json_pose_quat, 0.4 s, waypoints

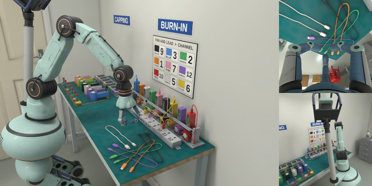R 290 -382 139, 1 -10 -100, 5 -99 10, 26, tips 0 -21 133, 19 11 133, -18 11 133. Base. Camera -139 -1259 683, 46 81 -37, 87 -50 -1
{"arm": {"position": [0.290, -0.382, 0.139], "rotation": [0.048, 0.998, 0.027, 0.004], "gripper": 0.026, "thumb": [0.000, -0.021, 0.133], "index": [0.019, 0.011, 0.133], "middle": [-0.018, 0.011, 0.133]}, "base": [0.000, 0.000, 0.000]}

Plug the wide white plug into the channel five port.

{"arm": {"position": [0.275, -0.383, 0.102], "rotation": [0.060, 0.968, -0.244, 0.020], "gripper": 0.027, "middle": [-0.019, 0.011, 0.133]}}
